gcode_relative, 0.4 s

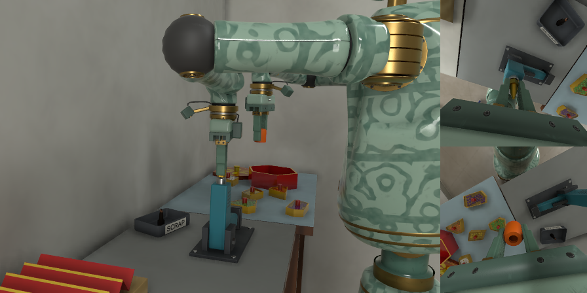R 406 -107 1024, 0 0 -100, 0 100 0, 32. L 406 136 965, 0 0 -100, 34 -94 0, 17. Base. Camera 16 918 1140, 45 -88 -14, -89 -46 3

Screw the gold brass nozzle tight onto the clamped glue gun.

T1 G91 G1 X0.0 Y0.0 Z0.0 A0.0 B0.0 C0.0 S22.5
T2 G91 G1 X-0.1 Y0.5 Z-0.2 A0.3 B0.2 C-46.7 S0.4
